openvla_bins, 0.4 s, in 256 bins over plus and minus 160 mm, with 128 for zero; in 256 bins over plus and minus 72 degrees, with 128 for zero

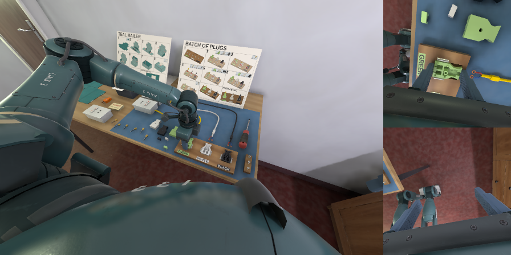R 439 138 250, 0 66 75, 92 29 -26, 110. L -15 59 553, -1 65 76, 38 -70 60, 54. Base. Head 23 49. Camera 480, 0 -66 -75

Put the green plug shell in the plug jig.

128 128 128 128 128 128 255 127 125 124 128 128 128 101 128 128 128 128 128
